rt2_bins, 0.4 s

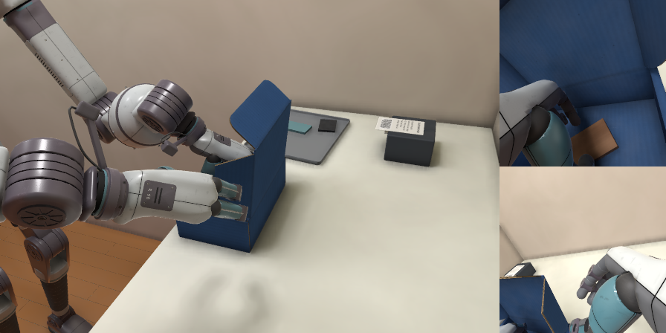R 847 38 985, -16 75 -64, 98 22 0, 34, tips 22 30 153, 30 85 155, 6 85 154. L 744 224 826, 1 0 -100, -74 -67 0, 32, tips 23 -22 137, 24 -94 138, 9 -56 81. Base. Camera 1195 -364 1370, -48 70 -53, 84 54 -5

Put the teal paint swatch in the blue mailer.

0 128 128 128 128 128 128 183 128 128 128 128 128 128 128 128 128 121 132 193 128 127 132 178 127 129 130 127 126 132 128 128 134 128 128 128
